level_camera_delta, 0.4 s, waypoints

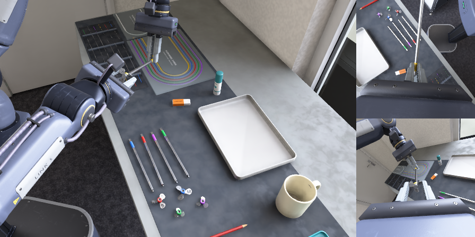R -123 488 563, 28 42 86, 79 41 -46, 35. L -67 561 730, -12 91 -40, -95 0 30, 7. Camera 777, 1 75 66, 100 -1 0

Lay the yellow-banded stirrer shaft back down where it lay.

R494492484500501501494 L502502496501499500493
